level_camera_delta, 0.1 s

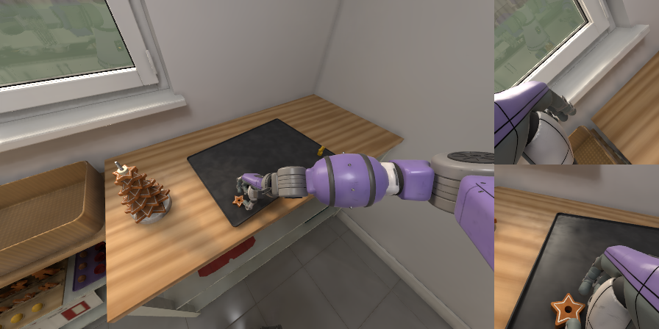R -18 488 298, -37 91 -16, -39 0 92, 20, tips 17 23 106, 17 71 108, 6 43 74, -10 40 66. L -491 163 240, 1 100 0, 29 0 -96, 96, tips 15 12 123, 21 -106 124, 4 -106 125, -13 -107 122. Base. Camera 509, 0 73 68, 100 0 0

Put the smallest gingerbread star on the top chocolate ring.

R495514499500500500500i500500500m500500500r500501499 L500500500
